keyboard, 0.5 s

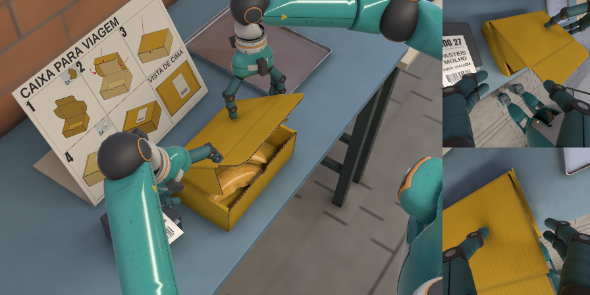R 75 866 813, 9 99 -11, 86 -2 51, 91, tips 0 -55 146, 12 53 147, -12 53 147. L -46 795 565, 36 82 44, 75 -54 39, 90, tips 0 54 145, 12 -53 147, -12 -53 147. Base. Camera 1013, 0 78 62, 100 0 0

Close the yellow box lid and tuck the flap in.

R> d2 f3 s1 x2 thumb 0 1 0 L> d28 f7 w31 k6 e10 l10 x1
